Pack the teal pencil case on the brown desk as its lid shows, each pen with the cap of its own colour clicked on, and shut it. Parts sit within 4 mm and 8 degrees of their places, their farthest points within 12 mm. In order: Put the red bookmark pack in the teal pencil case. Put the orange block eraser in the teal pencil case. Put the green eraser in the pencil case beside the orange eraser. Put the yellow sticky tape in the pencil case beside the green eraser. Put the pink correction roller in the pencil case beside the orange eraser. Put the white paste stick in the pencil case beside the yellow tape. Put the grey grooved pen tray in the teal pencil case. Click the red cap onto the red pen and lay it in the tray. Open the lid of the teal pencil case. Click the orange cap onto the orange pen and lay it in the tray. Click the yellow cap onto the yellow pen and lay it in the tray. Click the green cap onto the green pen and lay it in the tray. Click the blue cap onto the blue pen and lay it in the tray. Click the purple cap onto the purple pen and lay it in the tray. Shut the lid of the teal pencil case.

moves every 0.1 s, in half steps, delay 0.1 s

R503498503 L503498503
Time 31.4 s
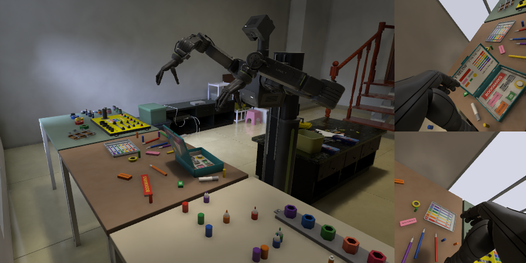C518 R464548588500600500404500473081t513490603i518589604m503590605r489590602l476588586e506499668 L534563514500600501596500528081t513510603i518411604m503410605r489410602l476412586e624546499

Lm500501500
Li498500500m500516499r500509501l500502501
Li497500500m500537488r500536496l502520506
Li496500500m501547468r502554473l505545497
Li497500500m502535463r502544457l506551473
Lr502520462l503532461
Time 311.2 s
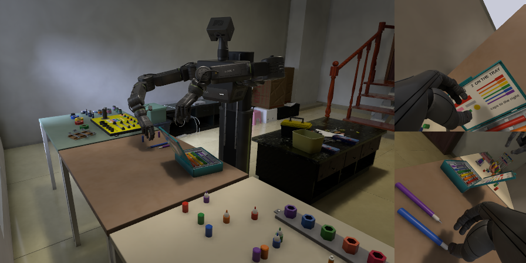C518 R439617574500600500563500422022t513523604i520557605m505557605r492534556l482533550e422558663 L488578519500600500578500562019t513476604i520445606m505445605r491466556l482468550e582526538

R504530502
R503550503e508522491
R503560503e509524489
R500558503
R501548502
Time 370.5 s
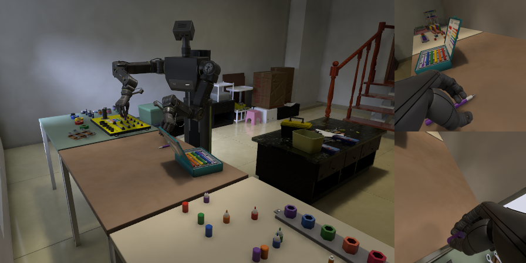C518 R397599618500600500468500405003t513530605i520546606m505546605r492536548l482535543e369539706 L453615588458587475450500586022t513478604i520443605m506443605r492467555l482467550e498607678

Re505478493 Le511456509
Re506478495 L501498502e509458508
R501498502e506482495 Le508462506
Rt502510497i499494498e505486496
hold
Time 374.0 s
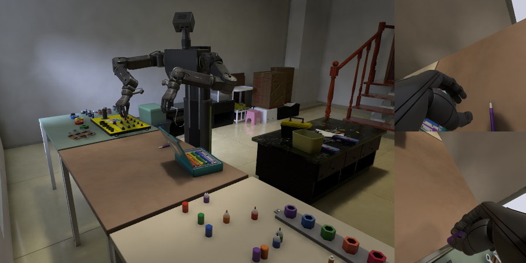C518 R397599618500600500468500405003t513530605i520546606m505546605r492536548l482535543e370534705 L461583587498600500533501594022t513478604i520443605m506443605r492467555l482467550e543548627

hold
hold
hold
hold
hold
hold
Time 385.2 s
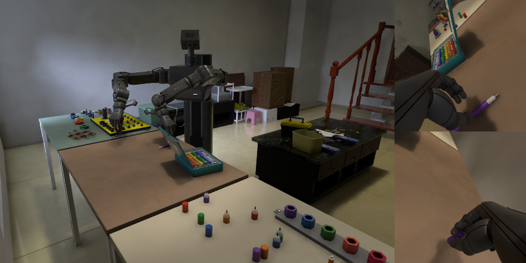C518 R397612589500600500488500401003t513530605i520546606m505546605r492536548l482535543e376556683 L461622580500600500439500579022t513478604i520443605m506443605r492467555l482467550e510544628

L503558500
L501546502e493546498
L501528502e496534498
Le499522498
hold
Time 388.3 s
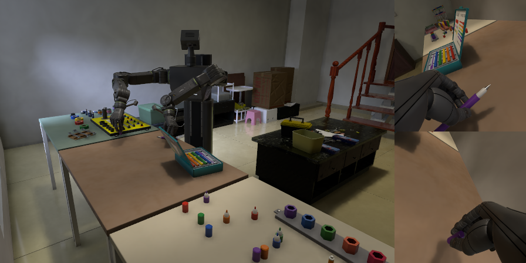C518 R400610588500600500489500401003t513530605i520546606m505546605r492536548l482535543e377556682 L459616579464589473442501581007t513472605i519453606m505453605r492466549l482466544e527542624

R609428480500488500500 L481458503450510577500e599590483
R631414477500486500500e551456446 L480460501452510579500e598640492
R644404474500484500500 L482464500450510580500r499499499l500499499e596686510
R648400473500484500500 L485470497450508580500e586726539
R650402471500482500500 L493480495452506579500e565748573
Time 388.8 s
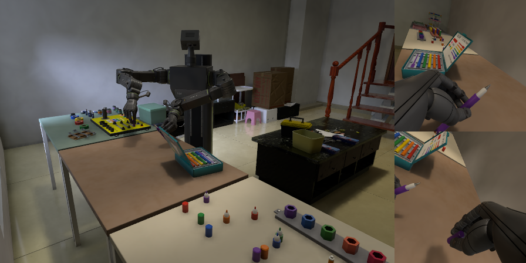C518 R424594583500600500498500400003t513530605i520546606m505546605r492536548l482535543e387547673 L453608579424548456449499586007t513472605i519453606m505453605r491465547l482465543e545568623

R647406474500482500500 L498490494453504575500e536758612
R634430477500480500500 L506508492460502564500e507736634
R613470482500480500500 L513528494470500547500e486694636
R582506488500482500500 L519546494481498527500e477642620
R544534493 L516556497e475596593
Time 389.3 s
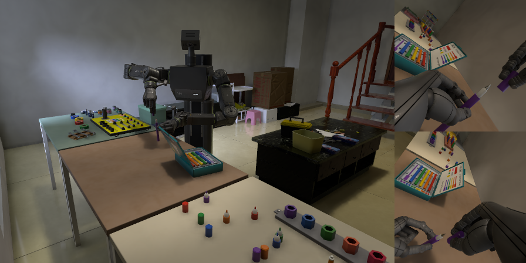C518 R448583578500600501511501401003t513530605i520546606m505546605r492536548l482535543e402542663 L451606578412503453452500588007t513472605i519453606m505453605r491465547l482465543e548609644

R517538498 L510550499e478558564
R504528502
R500514503 L501516502
L501506502498498501500
hold
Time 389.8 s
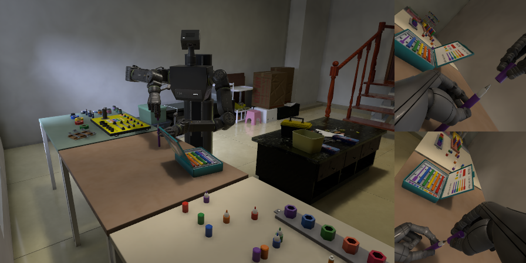C518 R451588578500600501514501401003t513530605i520546606m505546605r492536548l482535543e403544662 L453613578412500452452501588007t513472605i519453606m505453605r491465547l482465543e546616652

hold
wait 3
R500498503
R498498504t502509497 L498498501
hold
L497496503
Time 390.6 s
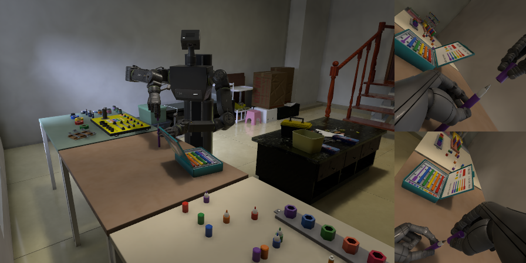C518 R450588578500600501514501401003t513530605i520546606m505546605r492536548l482535543e402544662 L453613578413500451451501587007t513472605i519453606m505453605r491465547l482465543e545617653

Rt500509497
hold
Lt500484495r500499500
hold
R501500502499500498500
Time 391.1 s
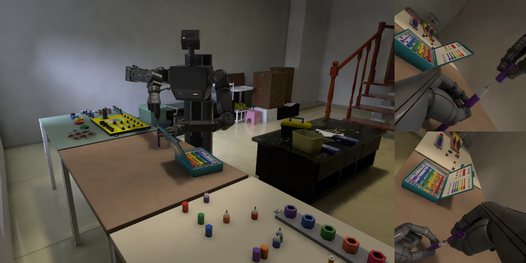C518 R450588578500600501514501401003t513530605i520546606m505546605r492536548l482535543e402544662 L452612578413500451451501587007t513472605i519453606m505453605r491464547l482465543e545617653

R501504502495500497500 L500502500497500500500
R501508502489500496500 L502504499496500498500e491508511
R500514503486500496500 Le491510511
R500518503486500496500
R500522503489500496500 L501498502497500500500
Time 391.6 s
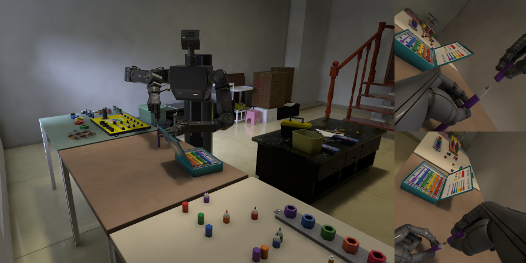C518 R451590578502600495514495401003t513530605i520546606m505546605r492536548l482535543e400546663 L452613578413500451451502587007t512472605i519453606m505453605r491464547l482465543e544618654

R500526503
R500526503
R500526503
R500524503
R500524503
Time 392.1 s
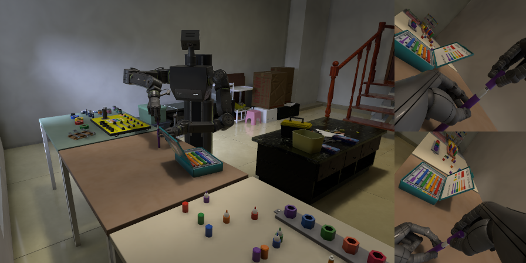C518 R451595578503600492514491401003t513530605i520546606m505546605r492536548l482535543e398549664 L452613578413499451451503587007t512472605i519453606m505453605r491464547l482465543e544618654

R501520502
R501516502
R501510502
hold
hold
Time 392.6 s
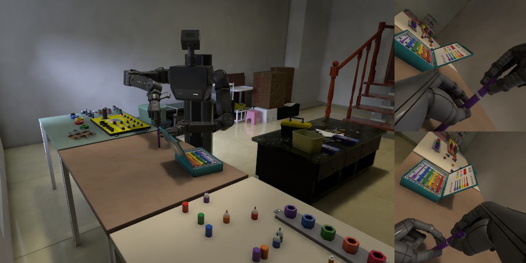C518 R451598578503600492514491401003t513530605i520546606m505546605r492536548l482535543e399551663 L452613578413499451451503587007t512472605i519453606m505453605r491464547l482465543e544618654

hold
hold
Rt500507498i499494498m500499499l500500501
Rt500500499i500501499m501504500r500498502l501499503
Rt500492500i500510500m501510500r500499503l501498504
Rt500490500i500510499m501511500r500499506l500499505
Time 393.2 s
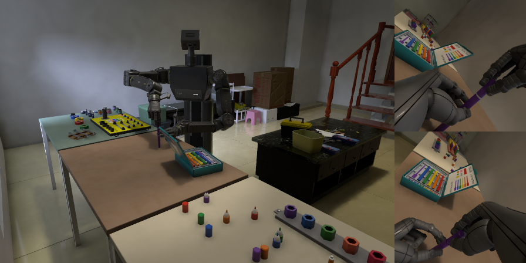C518 R451599578503600492514491401006t513529604i521548606m505548605r492535550l482534545e399551663 L452613578413499451451503587007t512472605i519453606m505453605r491464547l482465543e544618654

Rt500491500i499511499m500510500l500500503
Ri499505499m500505500r500499504l500500502
Rt500498500m500501500l500500501
Rr500500501
R500492503l500500501
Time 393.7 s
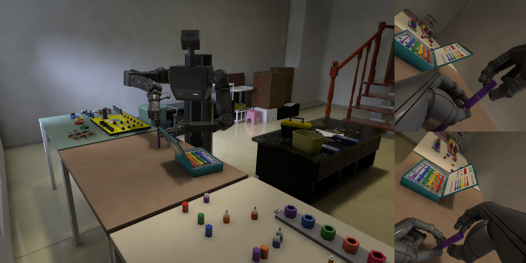C518 R451599578503600492514491401026t513520604i520558605m505559605r492534556l482533550e399551663 L452613578413499451451503587007t512472605i519453606m505453605r491464547l482465543e544618654

R500478503
R502464499503500500500
R502454493506500500500
R504458483511500504500 Lt502484495i499508497
R505470472515500505500
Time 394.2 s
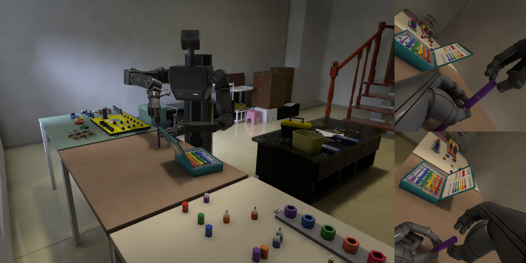C518 R450593576503600494513494401026t513520604i520558605m505558605r492534556l482533550e400548663 L452613578413499451451503587007t512472605i519453606m505453605r491464547l482465543e544618654

R506486471517498507500
R507500478512498505500
R504510489
R502516496
R500518500
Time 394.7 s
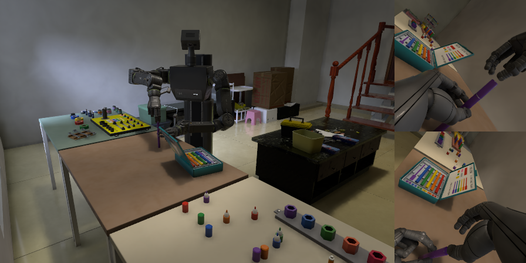C518 R451592572500600502514502401026t513520604i520558605m505558605r492534556l482533550e408548659 L452613578413499451451503587007t513472605i520453606m505453605r491464547l482465543e544618654

R500518503
R500518503
R500522503
R498524501
Rt499500500
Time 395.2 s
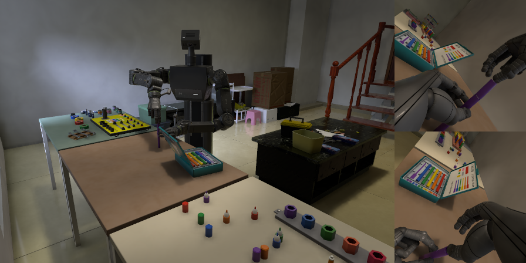C518 R452594573500600502514502401026t513520604i520558605m505558605r492534556l482533550e408549659 L452613578413499451451503587007t512472605i520453606m505453605r491464547l482465543e544618654

R497522500500500500500
Rt499500501
hold
hold
R500504500e502494499
R500486500t498499501
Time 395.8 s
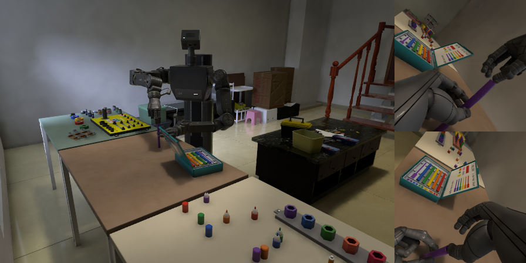C518 R451594573500600503514503401025t513521604i520558605m505558605r492534556l482533550e409549658 L452613578413499451451503587007t512472605i520452606m505453605r491464547l482465543e544618654

R502458499t498498501
R501432502497502500500t499498501 L500496503
R489414515497508500500t500499500 L501484504e495502504
R466416532497512500500t501501500 L501470504502500499500e492504507
R429436556497518500500 L503454500503506492500e505498496
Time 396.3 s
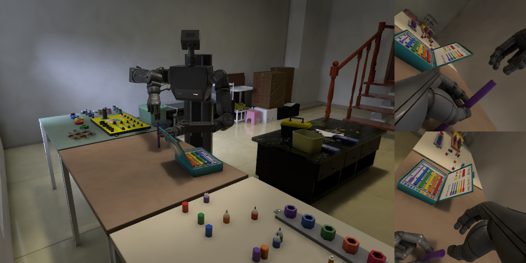C518 R451585573500600503512503401027t512519605i520558605m505558605r492534556l482533550e407543660 L452612578413499451451503587007t513472605i520452606m505453605r491464547l482465543e544618655

R396458576497520500500 L508442501508516482500e529480475
R374478593497520500500 L524424503511528470500e573440440
R362492603500518500500 L540410510513538460500
R359500609500518500500e381500610 L551406514512542456500
R360504607500518500500e392506617 L556414515512540458500
